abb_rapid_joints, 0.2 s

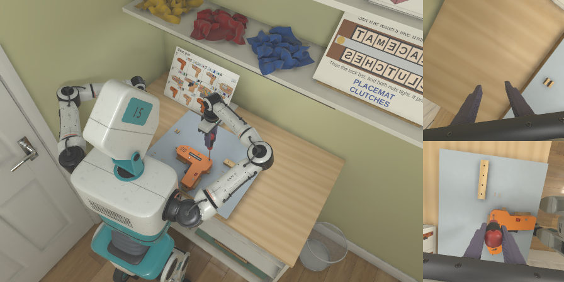R joints 114 31 -102 95 110 -90 162, 460 -130 215, 0 0 -100, -98 18 0, 33. L joints 99 46 -105 88 -83 82 -107, 515 270 92, 0 0 -100, 53 -85 0, 55. Torso joints 376. Base. Camera -336 -453 1342, 56 22 -79, 42 -91 4
T_ROB_R: MoveAbsJ [114.0,31.3,-101.6,95.4,110.4,-89.7,162.5], vmax, fine, tool0;
T_ROB_R: g_MoveTo 32.5;
T_ROB_L: MoveAbsJ [99.0,45.9,-105.0,88.3,-83.5,81.7,-106.6], vmax, fine, tool0;
T_ROB_L: g_MoveTo 54.6;
Set_torso [375.8];
Set_base [0.0,0.0,0.0];

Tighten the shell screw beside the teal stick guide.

T_ROB_R: MoveAbsJ [113.9,31.4,-101.7,95.5,110.3,-89.5,162.8], vmax, fine, tool0;
T_ROB_R: g_MoveTo 21.9;
T_ROB_L: MoveAbsJ [99.0,45.9,-105.0,88.2,-83.5,81.7,-106.7], vmax, fine, tool0;
